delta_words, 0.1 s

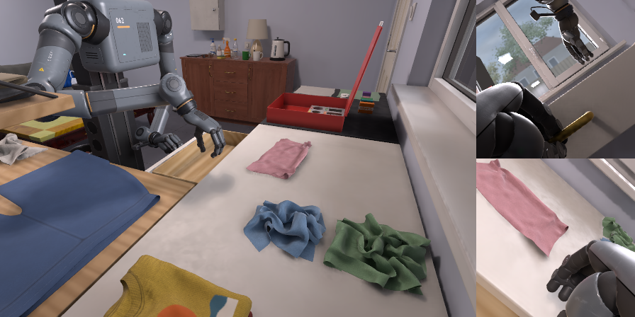R -92 367 758, 0 100 0, 94 0 -33, 33, tips 17 22 124, 26 72 125, 6 72 125, -15 72 121. L -269 517 1016, 67 61 -42, -54 79 30, 0, tips 17 -44 121, 24 -56 124, 6 -52 123, -13 -51 120. Base. Camera 1199, 0 47 88, 100 0 0

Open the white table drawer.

R left 1 up 1 away 1 tipaway 0 close 1t500500500i500500500m500500500r500500500 L left 1 up 1 tipaway 0t504473486i498519491m500505497r500505498 B500500500
